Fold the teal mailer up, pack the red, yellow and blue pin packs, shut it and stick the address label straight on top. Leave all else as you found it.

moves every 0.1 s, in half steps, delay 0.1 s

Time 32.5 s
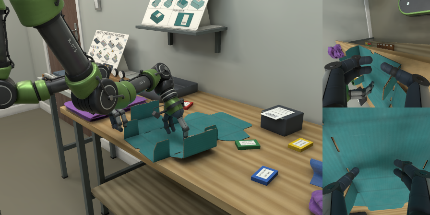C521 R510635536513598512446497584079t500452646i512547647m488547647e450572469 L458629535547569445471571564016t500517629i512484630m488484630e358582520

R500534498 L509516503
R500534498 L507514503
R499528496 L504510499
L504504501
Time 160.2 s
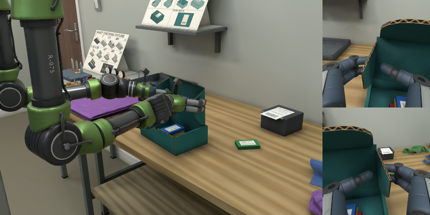C521 R530601528584520550552498414017t500485626i512519629m488519630e434583422 L501601569576521562563501422018t500516626i512481629m488481630e368583514

Rt500502500i500496499m500494498 Lt500497500i500504499m500505499
Rt500503500 Li500504499m500505499
Lt500498500i500504499m500505499
Rt500502500i500496500m500495499 Lt500498500i500504499m500505499
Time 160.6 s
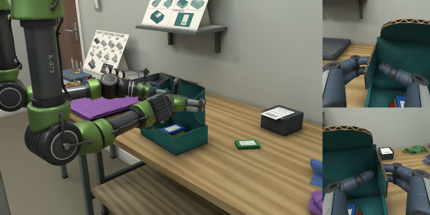C521 R530601528584520550552498415012t500487626i512517629m488517630e434583422 L501601569576521562563501422013t500513626i512483629m488483630e368583514

Rt500502500i500496500m500495499 Lt500498500m500505499
Rt500502500i500496499m500495499 Lt500498500i500504500m500505499
Rt500502500i500496499m500495499 Lt500498500m500505499
Rt500502500m500495499 Lt500498500i500504499
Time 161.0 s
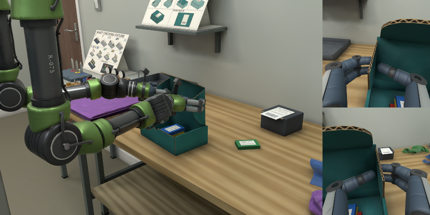C521 R530601528584520550552498414007t500490626i512514629m488514630e434583422 L501601569576521562563501422008t500511626i512486629m488486630e368583514

Rt500502500i500496499m500495499 Lt500498500i500504499m500505499
Rt500502500m500495499 Lt500498500i500504499
Rt500502500i500496499m500495498 Lt500498500i500504499m500505499
Rt500502500m500495498 Lt500498500i500504499
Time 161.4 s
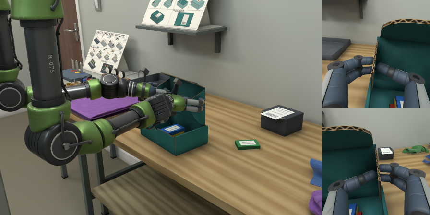C521 R530601528584520550552498414002t500492626i512512629m488511630e434583422 L501601569576521562563501422003t500508626i512489629m488489630e368583514

Rt500502500i500496499m500495498 Lt500498500m500504499
Rt500502500 Lt500498500i500504499m500504499
Rt500502499m500495498 Lt500497499m500504498
Rt500503499i500496498 Lm500505498
Li500504498
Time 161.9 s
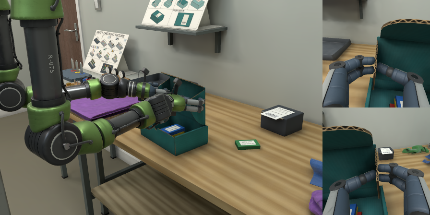C521 R530601528584520550552498414000t500494627i512510629m488510630e434583422 L501601569576521562563501422000t500506627i512490630m488491630e368583514

Rm500495498
hold
Lt500497499
Li500504498
hold
R493502497502498500500 L495502495502500498500i500505498m500505498
R484508489504498497500m500494498 L484508489503502495500
R473518483505496495500 L474518480505504493500
R466524478507494493500t500503498 L467524475505506491500
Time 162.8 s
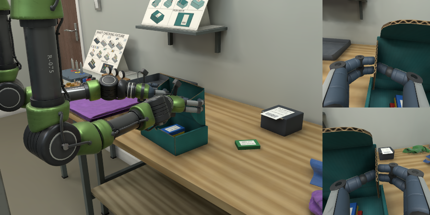C521 R529602527584519552553499415000t500494627i512510629m488510631e433583421 L500602568576519562563501422000t500507627i512491630m488491630e367583514

R465526476506492491500i500496499m500494497 L467526473506508491500
R468530477506492491500 L467530475506508491500i500504498
R470534479506494491500m500494496 L470534479506508491500
R472538479506494491500 L470538481505506491500
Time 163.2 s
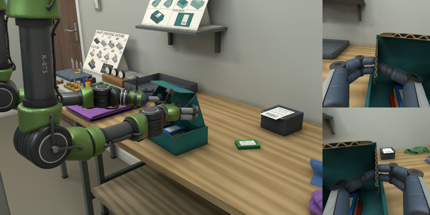C521 R524606523582512556556500417000t500494627i512510629m488510631e430582417 L495606564580512559559500419000t500507627i512490629m488491631e363582512

R474540478507494493500 L473540483505506491500
R476542482507494493500 L475542484506506491500
R479544483507494493500 L478544488507506493500
R481546485 L482546489
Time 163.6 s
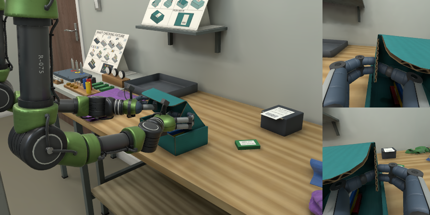C521 R520612520580506559559500419000t500494627i512510629m488510631e427581415 L490612562583505556556500417000t500507627i512491629m488491631e360582510

R486540488 L484540491502502498500
R491528494500498498500 L491526494t500496497i500503500m500505496
hold
R498504498500500500500
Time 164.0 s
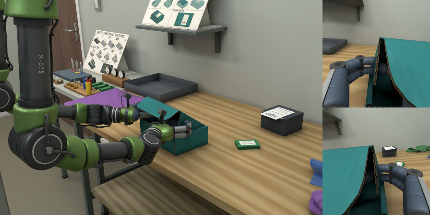C521 R518618519580503560560500420000t500494627i512509629m488509631e427581416 L488618560583503555555500417000t500507627i512491629m488491631e360582510

R498502498
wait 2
Ri500498500
R496502499t500501499i500499500m500498498
Rt500499500i500501500m500501500
R491502495t500498500i500502500m500502500
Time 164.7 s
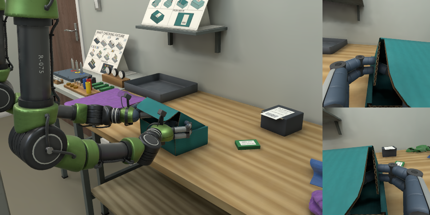C521 R518618518580503560560500420000t500493627i512509629m488510631e427581416 L488618560583503555555500416000t500507627i512491629m488490631e360582510

R479500485t500497500i500503500m500503500
R463498474t500496500i500504500m500504500
R453496466t500494501i500505500m500504499
R452496460t500495501i500503500m500502499 Li500502500m500506496
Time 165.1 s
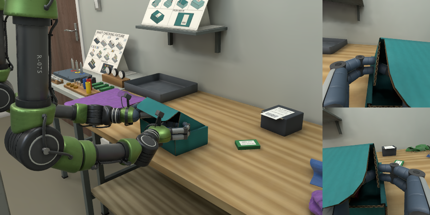C521 R515619516580504560560501420006t500490627i512513630m488513631e425581413 L488618560583503555555500416000t500507627i512491629m488491630e360582510

R457494455t500496502i500501501
R463490452499498496500
R468478459494494487500t500498501
R472466470488488476500
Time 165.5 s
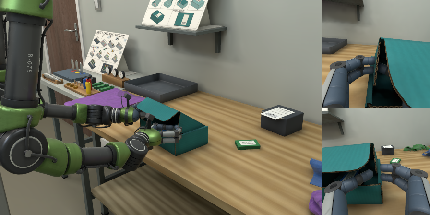C521 R506617508579503561561499421013t500485629i512515631m488515631e416578405 L488618560583503555555500416000t500507627i512491629m488491630e360582510

R473460485480484469500
R474462492474480470500
R475468498469478475500
R476472502466478480500
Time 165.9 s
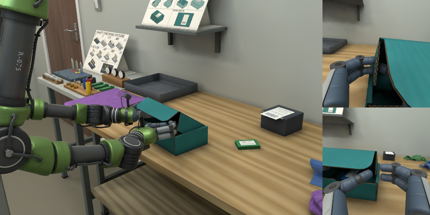C521 R502611506573498568567480428014t500484629i512515631m488515631e410575404 L488618560583503555555500416000t500507627i512491630m488491630e360582510

R476478504463478484500
R477482508461480487500t500499500i500501500m500501500
R480484512459480489500
R480486514460482491500t500499500
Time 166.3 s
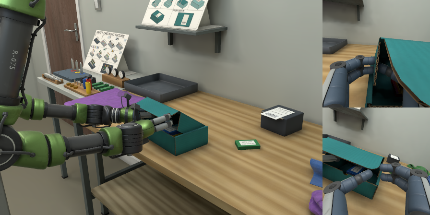C521 R497607507564508577572459444015t500483629i512516631m488516631e408575403 L488618560583503555555500417000t500507627i512491630m488491630e360582510

R482488515458484493500t500499500i500501500m500501500
R483490519457484496500t500499500i500501500m500501500
R484492523457486496500
R484492525457486496500t500499500i500501500m500501500
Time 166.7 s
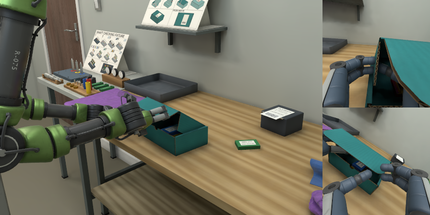C521 R494606510556525579575444464017t500482629i512517631m488517631e412576403 L488618560583503555555500417000t500507627i512491630m488491630e360582510

R483492527457488496500m500501500
R483492529455488496500t500499500i500501500m500502500
R483492531454490494500t500499500i500501500
R486492535454490494500t500498500i500502500
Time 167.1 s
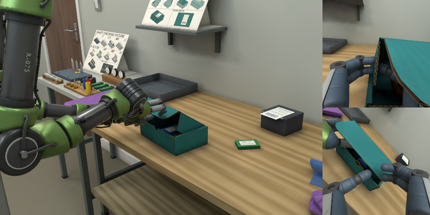C521 R491605515551544574575435486019t500481629i512518631m488518631e422579406 L488618560583503555555500417000t500507627i512491630m488491630e360582510

R487490539456492492500m500501500
R485490543457492489500i500502500m500501500
R486488547457494487500t500499500m500501500 Li500501501
R485486553458494483500t500498500i500502500m500502500
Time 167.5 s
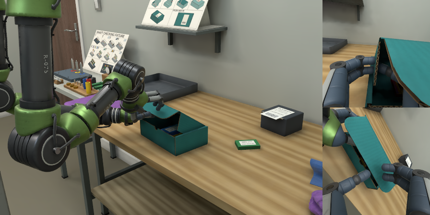C521 R489604522551559563571430508023t500479629i512519631m488519631e434582417 L488618560583503555555500417000t500507627i512491630m488491630e360582510

R486482559460494479500
R487476565463494476500t500498500i500502500m500502500 Lt500496497i500503500m500507496
R489466577468494471500
R490460581474494468500
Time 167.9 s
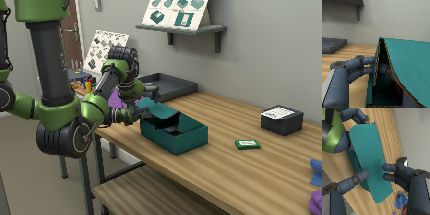C521 R487601532557565550561426527027t500477630i512521631m488521631e441583434 L488618560583504555555500417000t500507627i512491631m488491630e360582510

R492468560483496475500
R493482532
hold
hold
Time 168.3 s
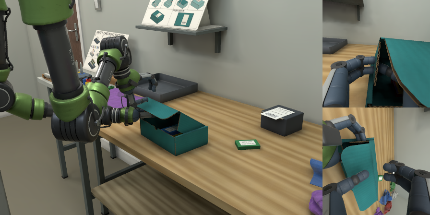C521 R486597541564562545551421535028t500477630i512522631m488522631e443581444 L488618560583504555555500417000t500507627i512491631m488491630e360581510

R500498498
hold
R500504500
R502516502
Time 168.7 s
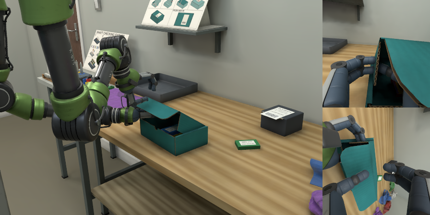C521 R486597542564561545550421535028t500477630i512522631m488522631e443581444 L488618560583503555555500417000t500507627i512491631m488491630e360582510

R504526501
R506530501
R504526501
hold
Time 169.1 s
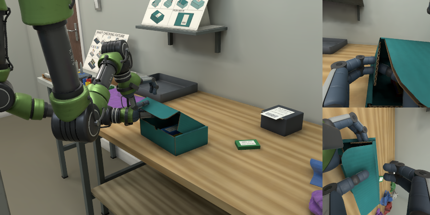C521 R487601542564562545550421535028t500477629i512522631m488522631e443581444 L488618560583503555555500417000t500507627i512491631m488491630e360582510

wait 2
Lt500495498i500503499m500506497
hold
Lt500497498m500504497
L497500496t500499499i500501500m500502499
Lt500501500i500499500m500499500
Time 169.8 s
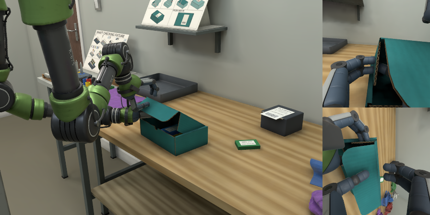C521 R487602542564562545550421535027t500477629i512522631m488522631e442581443 L488618560583503555555500417000t500507627i512491631m488490631e360582510

Lt500502500i500498500m500498500
Rt500499501 Lt500503500i500496500m500497500
Lt500504499i500495499m500496499
Lt500506501
Lm500497500
Lt500504502
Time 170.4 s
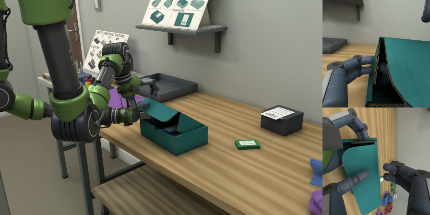C521 R487602542564562545550421535027t500477630i512522631m488522631e442581443 L488619560583504555555500416010t500513628i512486630m488486630e360581510

hold
L495498495
L481498485
L463498474
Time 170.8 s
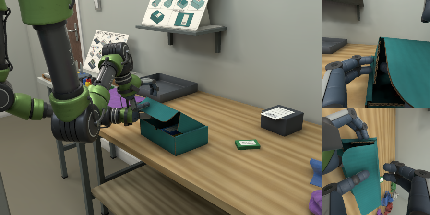C521 R487602542564562545550421535027t500477630i512522631m488522631e442581443 L487618559583504555555500417014t500516629i512485630m488485631e359581510

L452498468
L445496467
Rt500499500 L443494474
L444492484502502500500
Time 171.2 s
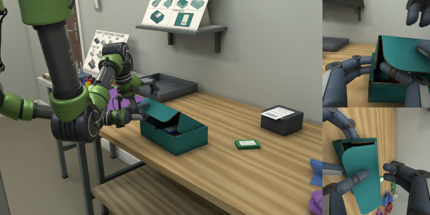C521 R487602542564561545550421535027t500477630i512522631m488522631e442581443 L478618554583504555555500416014t500516629i512485630m488485631e350579506

L459490497513508504500
L475488508524516508500
L489490518533524512500
L496492521535526514500t500501500i500499500
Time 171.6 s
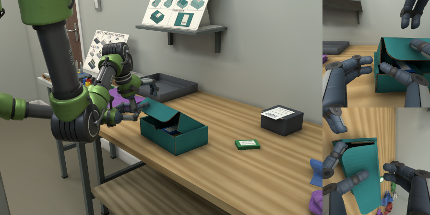C521 R487602542564561545550421535028t500477630i512522631m488522631e443581443 L473616555587501550550508414014t500516629i512485630m488485631e348578502

L500492522535528514500
L502492522535528512500
L504492522535528512500
L506492521535528512500t500501500m500499500
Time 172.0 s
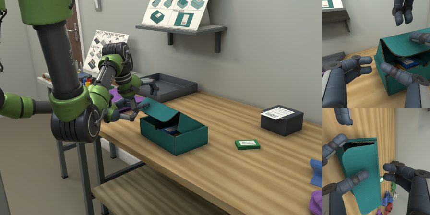C521 R487602542564562545550421535028t500477629i512522631m488522631e443581443 L473615559594499533531533411015t500517629i512484630m488485631e357579499

L508492523534528510500
L510492523532530511500i500499500m500498500
L512494522532532509500m500499500
L514494524532532509500t500501500i500498500m500499500
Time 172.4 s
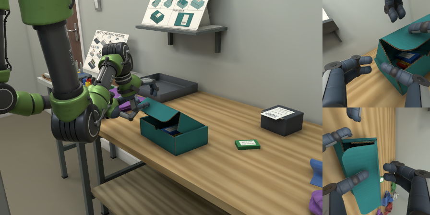C521 R487602542564562545550421535028t500477629i512522631m488522631e442581443 L475614562599500515513552416017t500518629i512484630m488483631e364581504

L516496523532532509500i500499500m500499500
R500500498 L518496523532532509500t500502500i500499500
L522496520532532509500i500499500m500499500
L524498522532532507500i500498500m500498500
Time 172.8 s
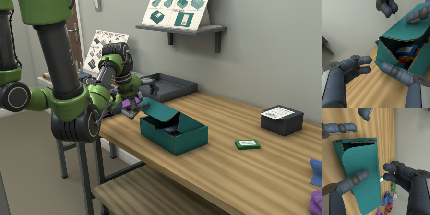C521 R487602542564562545550421535028t500477629i512522631m488522631e442581443 L478614566600504496495568426020t500519629i512482631m488483631e372583513

L526498522532532507500
L526500522532534507500t500502500i500498500m500498500
L528500519532534507500
L530500519531534505500t500502500i500498500m500498500
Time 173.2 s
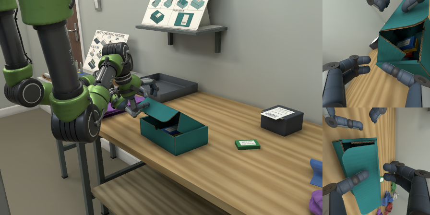C521 R487602542564562545550421535028t500477629i512522631m488522631e442581443 L483614570597509478479580443024t500521629i512480631m488481631e380583524

L532502519529534505500i500499500
Rt500500501 L533504516529534505500t500502500i500498500m500498500
L535506516532534507500
L535506516532534507500t500502500i500498500m500498500
